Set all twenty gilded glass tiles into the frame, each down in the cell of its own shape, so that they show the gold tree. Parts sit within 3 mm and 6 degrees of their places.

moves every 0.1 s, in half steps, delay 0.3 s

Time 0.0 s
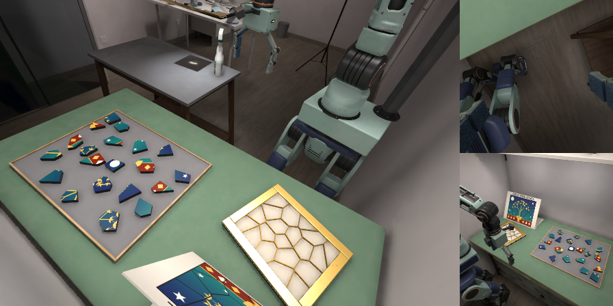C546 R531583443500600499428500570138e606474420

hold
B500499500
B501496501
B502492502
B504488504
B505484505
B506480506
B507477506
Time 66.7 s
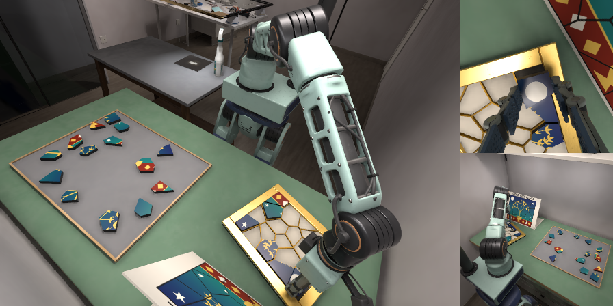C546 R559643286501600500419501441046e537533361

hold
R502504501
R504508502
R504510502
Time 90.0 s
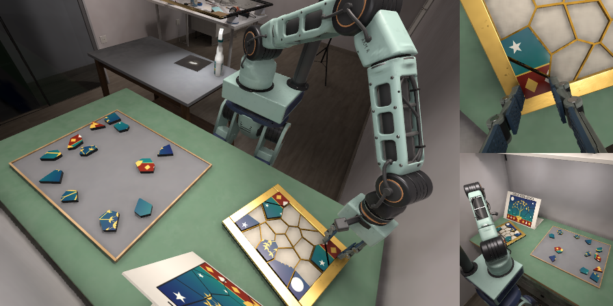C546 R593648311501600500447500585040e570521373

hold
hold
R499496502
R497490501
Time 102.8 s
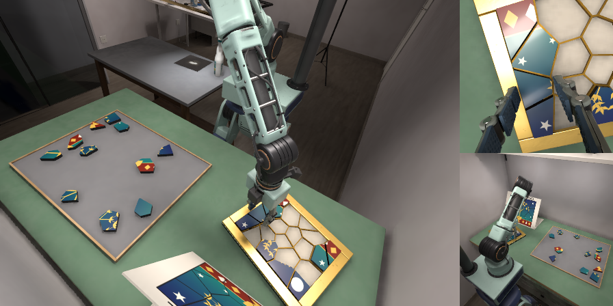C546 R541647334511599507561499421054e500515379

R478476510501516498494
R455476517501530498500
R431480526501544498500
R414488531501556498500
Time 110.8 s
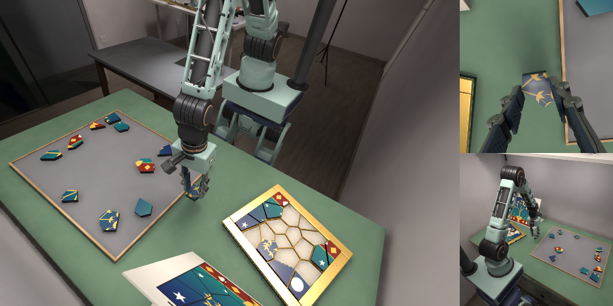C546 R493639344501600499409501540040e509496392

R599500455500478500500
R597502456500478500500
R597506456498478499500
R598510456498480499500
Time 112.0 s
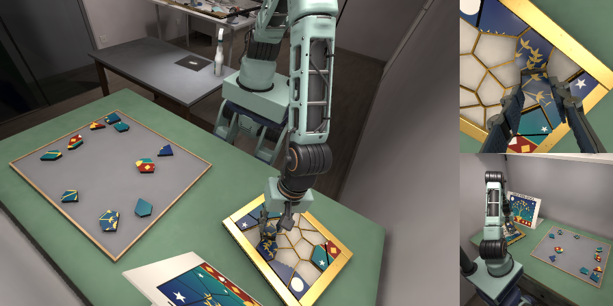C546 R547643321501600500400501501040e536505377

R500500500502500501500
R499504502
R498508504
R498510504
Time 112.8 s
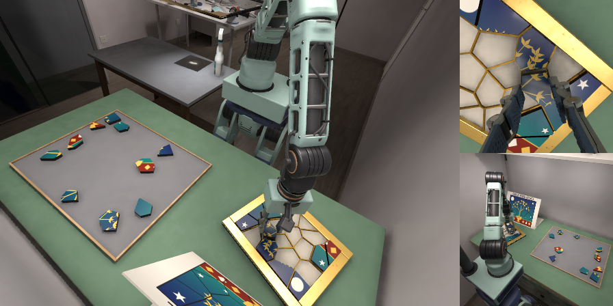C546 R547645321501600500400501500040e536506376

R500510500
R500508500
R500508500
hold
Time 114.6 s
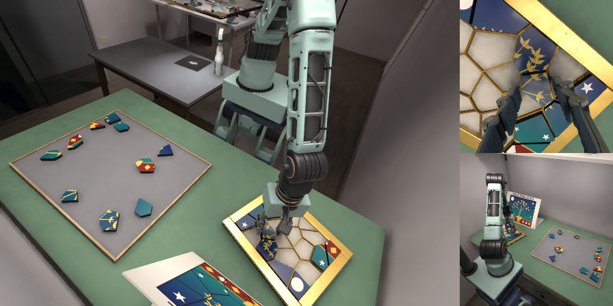C546 R547648321501600500400501500046e536509374

R500494500
R497488501
R490478507500498500500
R479474517500496500517
R458476534500494500500
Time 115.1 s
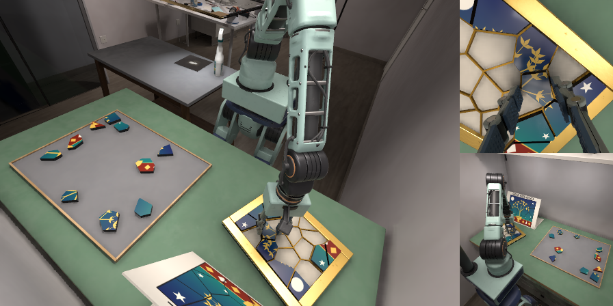C546 R547648321501600500400501500046e536508374

R439480549500492500500
R425488561500490500500
R420496565500490500500
R417500568502490501500
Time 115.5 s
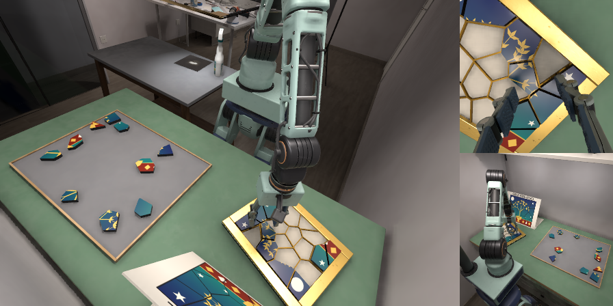C546 R540642327501600500400501497063e533503379

R417500568502490501500
R420500567502488501500
R418500566500488500500
R417500568500490500500
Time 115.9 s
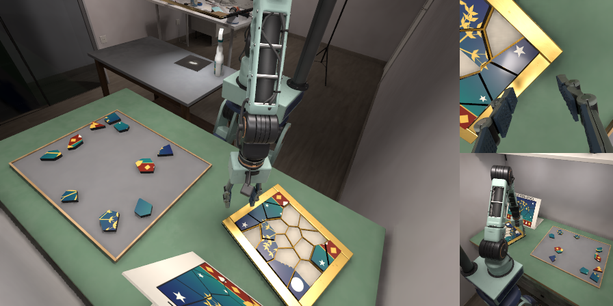C546 R523641341501600499401501489063e523497386

R418502566502490501500
R420500565502490501500
R417500568502490501500
R417500568500490500500
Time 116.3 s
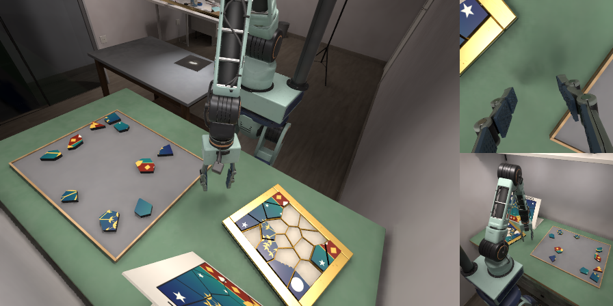C546 R505641355501600499402501481063e511493395

R417500568500490500500
R417500568502488501500
R417502568502488501500
R420508567502490501500
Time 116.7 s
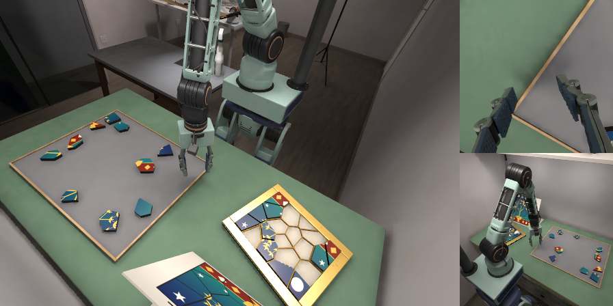C546 R487641370502600499404501473063e500492405

R420510567502490501500
R426514563501490503500
R434514554499492502500
R455510537500494500500
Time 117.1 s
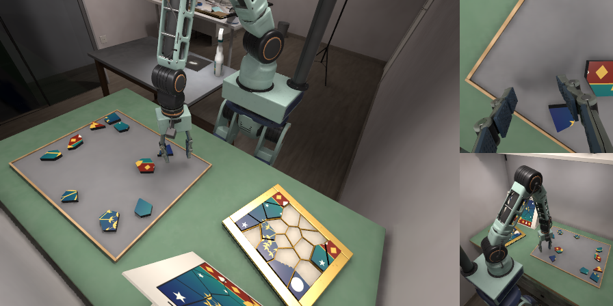C546 R471642382502600499406501466063e489493416

R474506523
R490502509
hold
hold
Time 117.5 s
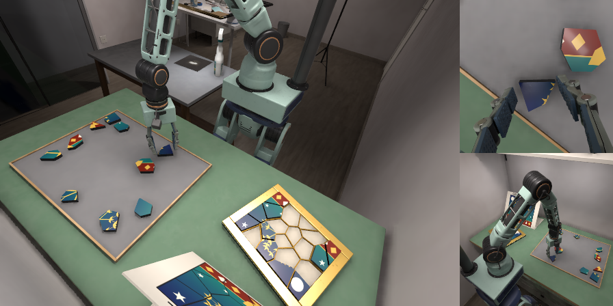C546 R457645394502600499409501459063e481496425

R500508500
R501516503
R501520503
R500516500
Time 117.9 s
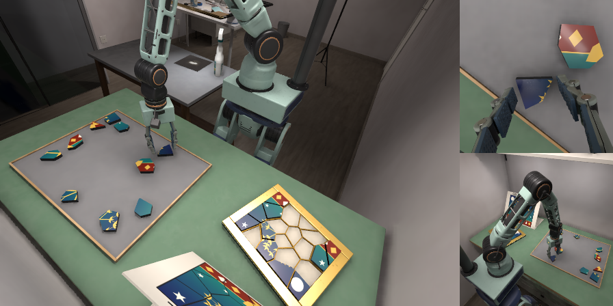C546 R456645395501600499409501459063e480496426

R498510499
R500506500
hold
R500502500500500500487
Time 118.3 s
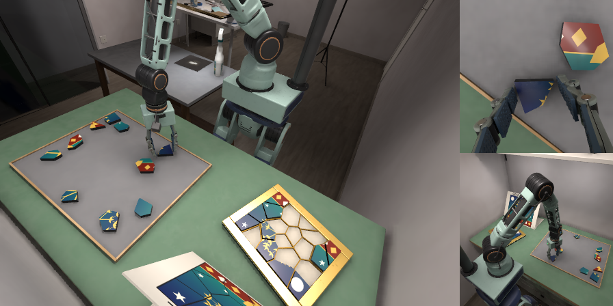C546 R456649395501600499409501459063e478499424

hold
R500500500
hold
R500498500
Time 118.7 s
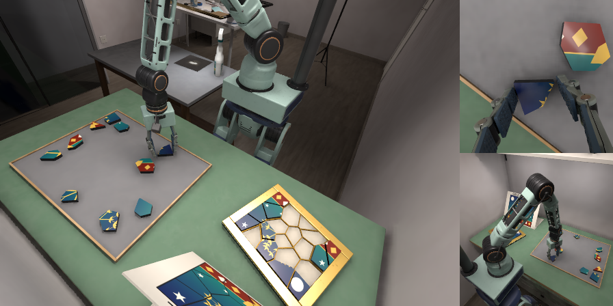C546 R456649395501600499409501459063e478499423

R500492500
R502484501
R503474497500502500500
R509464491500508500500
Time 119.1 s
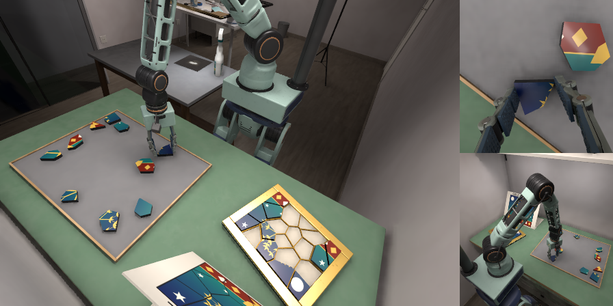C546 R456649395501600499409501459056e478499423

R521462479500524500500
R537466466500538500500
R550478452500550500500
R558490445501560498500
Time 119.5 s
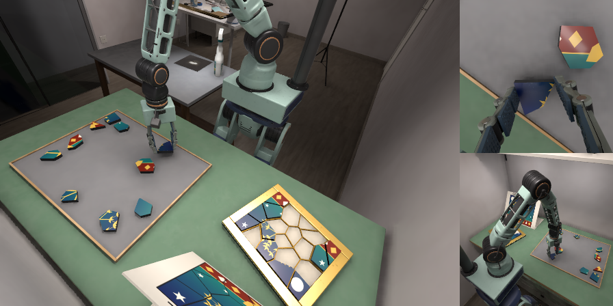C546 R458643394501600499407501464056e481495425

R559496441501564498500
R561500442500564500500
R561500442500562500500
R560500444500562500500
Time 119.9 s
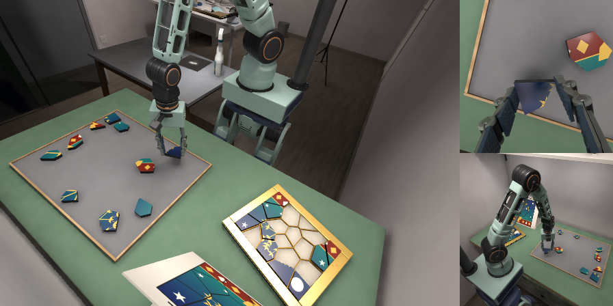C546 R469639383501600499400501504056e491491418

R561498442500564500500
R561498442498564499500
R561500442499564497500
R560500444501564498500
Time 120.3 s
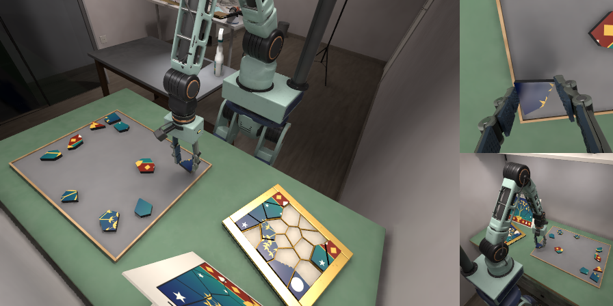C546 R482639371501600500413501550056e502491406

R560500444500564500500
R561500442500562500500
R561498442500564500500
R561498442500564500500
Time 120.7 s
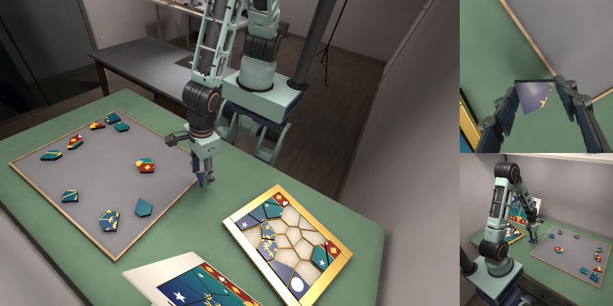C546 R494639360501600500442501582056e514492396

R563500443498564499500
R563500443498564499500
R560500444500564500500
R560500444500564500500
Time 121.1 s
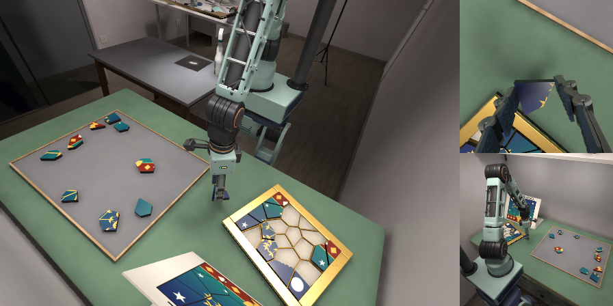C546 R509639346501600500493500600056e527494389

R560506444500564500500
R560510444500562500500
R559514446498560499500
R552516453498554499500
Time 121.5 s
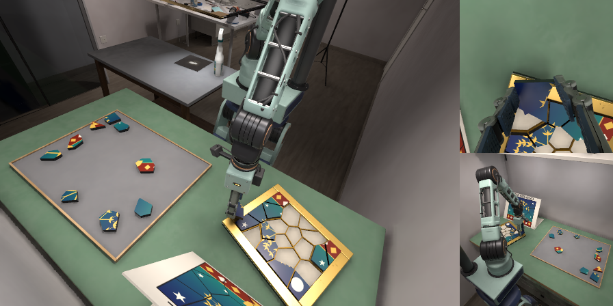C546 R522639334501600500540499592056e541498383

R537512466498538499500
R522508479500522500500
R510504491500512500500
R502500496
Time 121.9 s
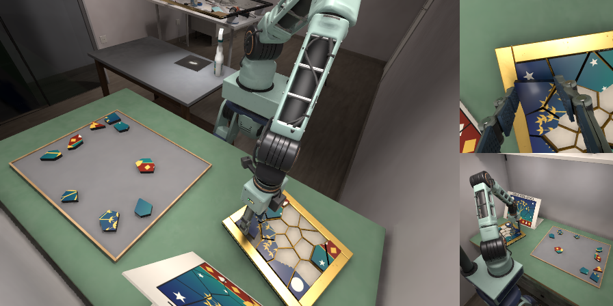C546 R534642323501600500575499567056e553506378

hold
hold
R498502499
R497504497
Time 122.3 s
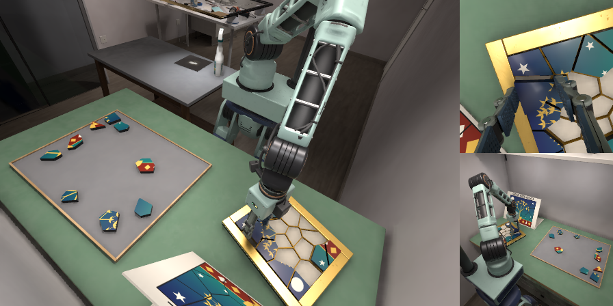C546 R536643321501600500580499561056e556509377

R497506497500502500500
R498510499
R500510500
R500510500
R500510500
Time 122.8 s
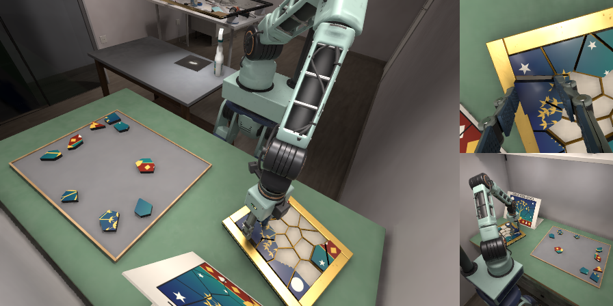C546 R536644321501600500580499561056e556509376

R500510500
R500508500
hold
R500500500
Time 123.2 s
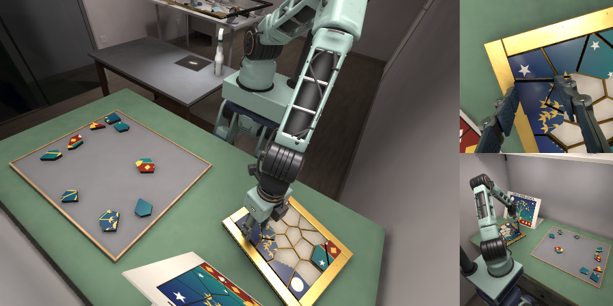C546 R535646321501600500580499560056e556511375

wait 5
R500500500500500500515
R500500500500500500506
hold
hold
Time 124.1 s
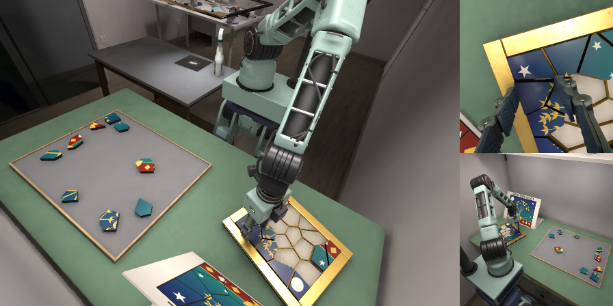C546 R535647321501600500580499560056e556511375

hold
R500496500
R500492500
R493486501500498500500
R480480504500496500482
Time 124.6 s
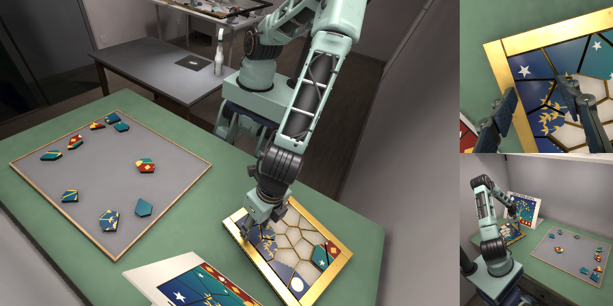C546 R535647321501600500580499560062e556511375

R455478508500490500500
R432482511500484500500
R410490515500482500500
R399494516500480500500
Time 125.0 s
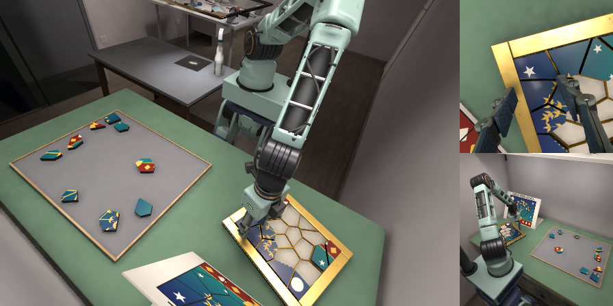C546 R533644321501600500579499561062e555509376

R393498518500478500500
R394500516500478500500
R396500517500478500500
R395500519500478500500
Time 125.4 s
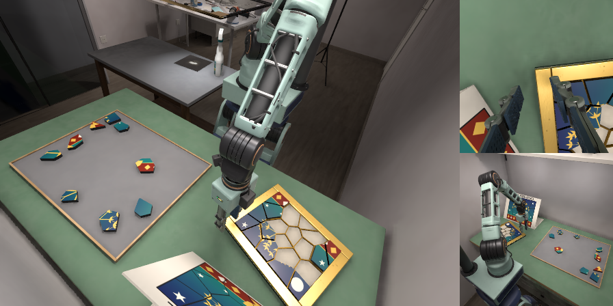C546 R512642324501600500569499573044e543507376

R395500519499478502500
R396500517499478502500
R396500517500478500500
R396500517500478500500
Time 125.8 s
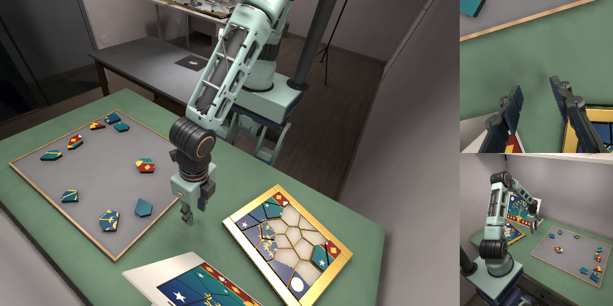C546 R492642327502600500557499582044e527507376

R395500519499478502500
R395500519499478502500
R393500518500478500500
R394500516500478500500
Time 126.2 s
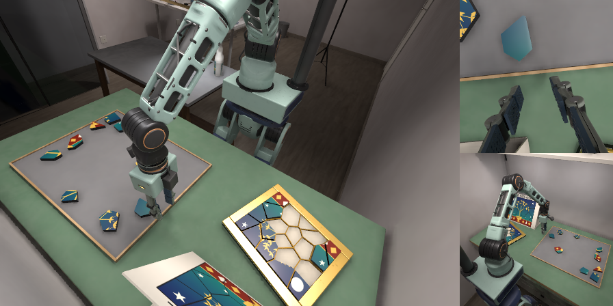C546 R467642331502600500540500591044e513511377

R396500517499478502500
R395500519499478502500
R393500518499478502500
R396502517499478502500
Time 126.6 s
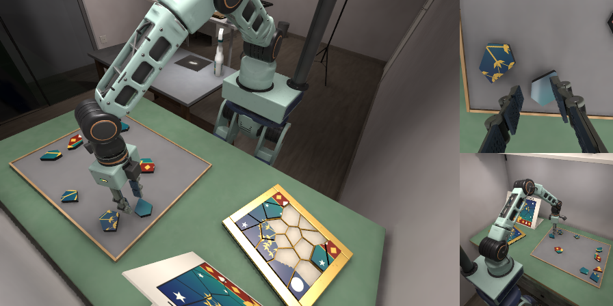C546 R444642335502600500524500597044e498517379

R399506516500478500500
R395510519500478500500
R403514516499480502500
R408516514499482502500
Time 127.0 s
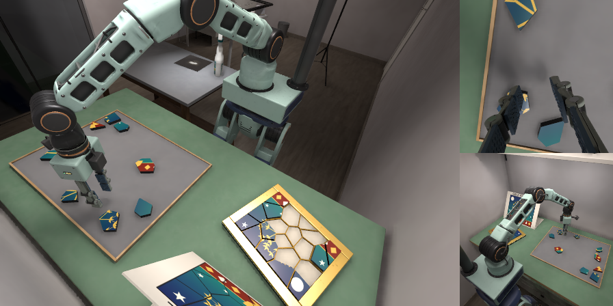C546 R424642338501600500510500600044e484526383

R432514511499486502500
R456510506499490502500
R478502501
hold
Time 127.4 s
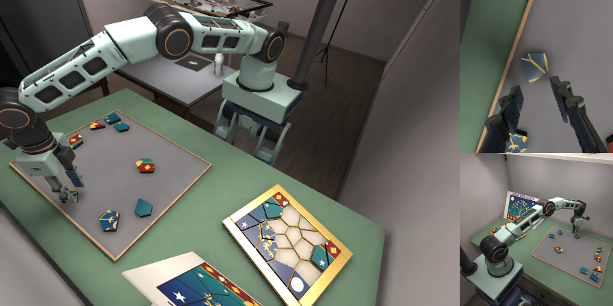C546 R401645342502600500493500600044e470545388

hold
hold
hold
hold
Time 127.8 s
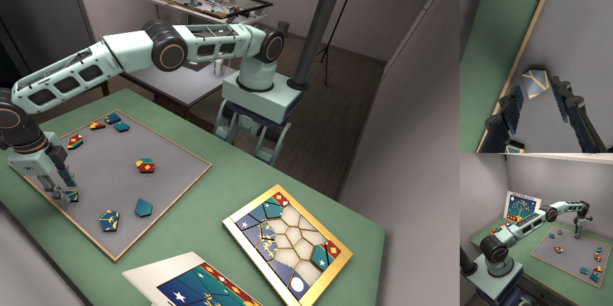C546 R396646343501600500490500599044e467554390

R500510500500498500500
R501518503
R501522503
R499516502
R500512500
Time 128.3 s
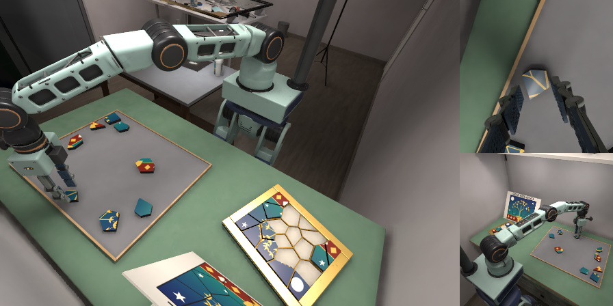C546 R396646343501600500490500599044e467554390

R500506500
hold
R500502500500500500487
hold
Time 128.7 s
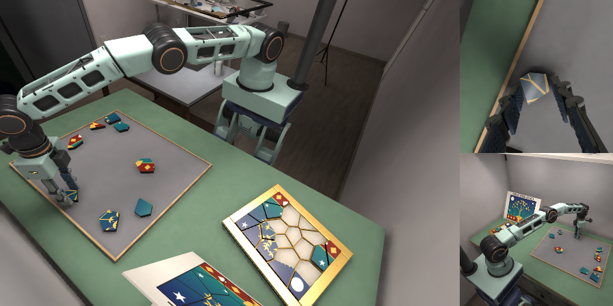C546 R397650343501600500489500599044e467556390

R500500500
hold
R500498500
R500492500
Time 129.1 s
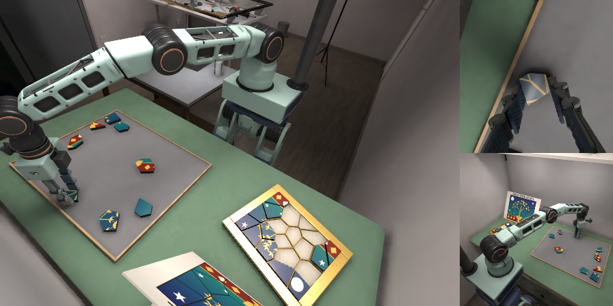C546 R397650343501600500489500599037e467556390

R500484500
R507472499
R514464498
R536460492
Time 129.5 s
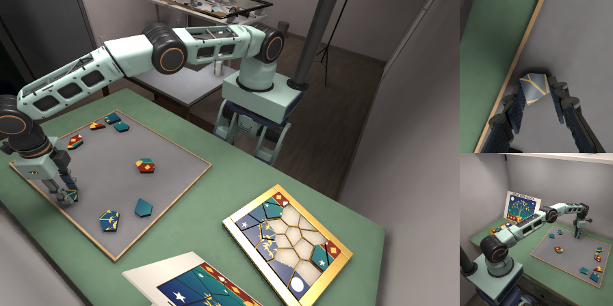C546 R397649343501600500489500599036e467556390

R562466488
R586476484500502500500
R602488482
R607496482
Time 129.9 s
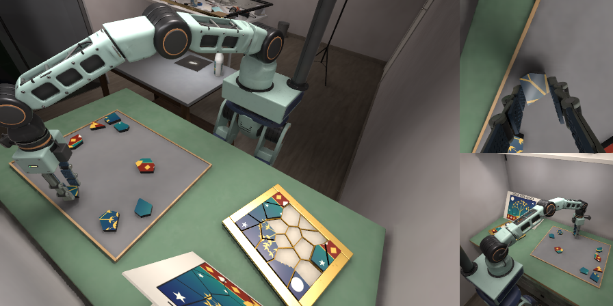C546 R400643343501600499489501599036e470545389

R604498483
R605500481501502498500
R607500480
R605500481
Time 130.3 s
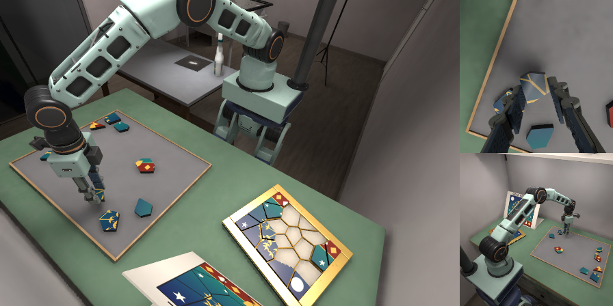C546 R424640338500600499490501599036e482526385

R605500481501502498500
R605500481
R607500480
R606500479
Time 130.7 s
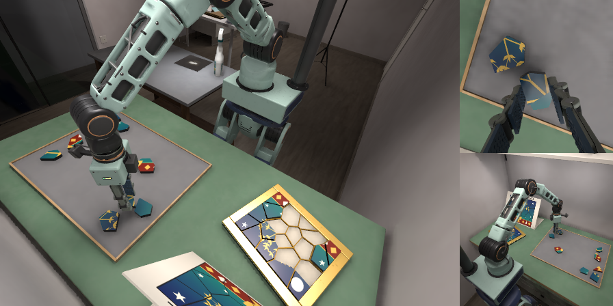C546 R447640334500600499491501600036e495515382

R607500480
R606498479501502498500
R606500479
R605500481
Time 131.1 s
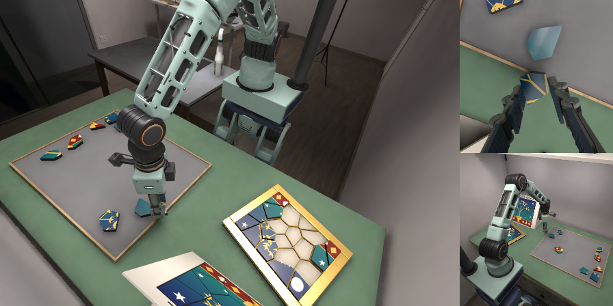C546 R468640331501600500492500600036e508509380

R607500480498502499500
R606498479
R605500481
R607500480
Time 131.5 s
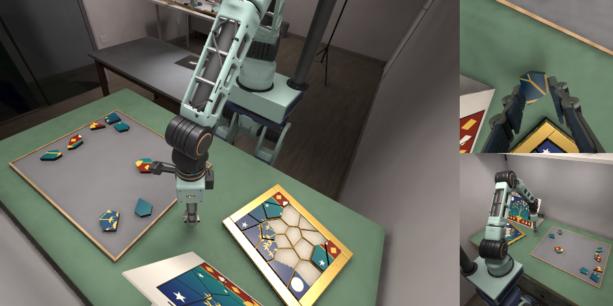C546 R491640327501600500492500600036e521506378

R607500480501502498500
R607500480
R606502479
R607506480500500500500
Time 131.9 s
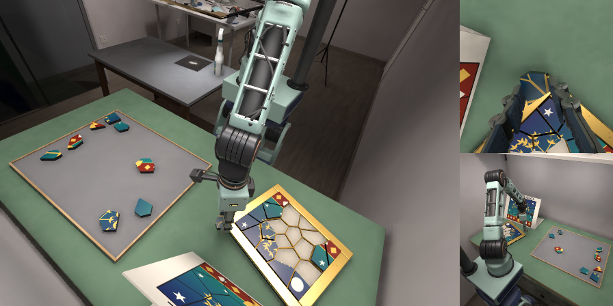C546 R517640322501600500494500600036e534504378

R607512482
R600516481500502500500
R589516483
R567512488
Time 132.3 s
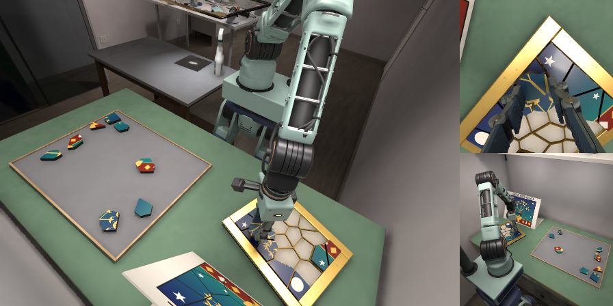C546 R540641318501600500495500600036e547506377

R540508494
R517502497
hold
R500500500
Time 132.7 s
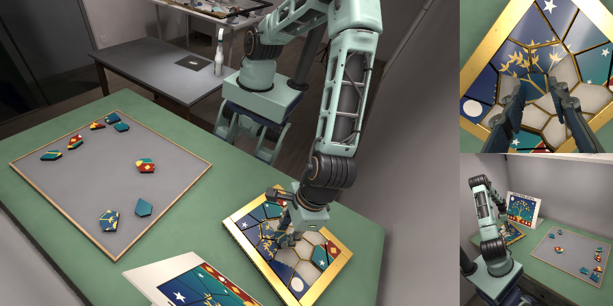C546 R557644315500600501495499600036e558510376

hold
hold
R501502503
R502506505
R500508504
